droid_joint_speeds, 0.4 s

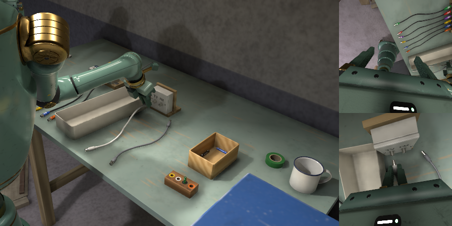R joints 37 -15 70 110 122 99 124, 353 -532 63, 27 -34 -90, -78 -62 0, 12. L joints 102 0 -87 69 138 -119 109, 473 -42 323, 0 0 -100, 0 -100 0, 110. Torso joints 463. Camera -847 -371 781, 83 -17 -53, -17 -98 5

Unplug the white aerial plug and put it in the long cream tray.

[0.29, 0.06, -0.20, 0.34, -0.68, 0.72, -0.50, 1.00, 0.00, 0.00, 0.00, -0.01, 0.00, 0.00, 0.00, 0.00, -0.001]
